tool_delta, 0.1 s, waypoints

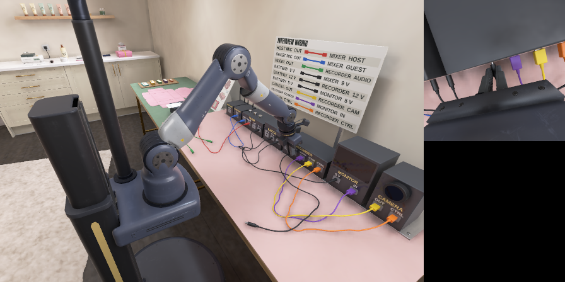R 362 551 832, 32 93 17, 46 0 -89, 10. Base. Camera 1429, -1 51 86, 100 1 0

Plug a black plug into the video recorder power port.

R508500503501501499490 B500500500
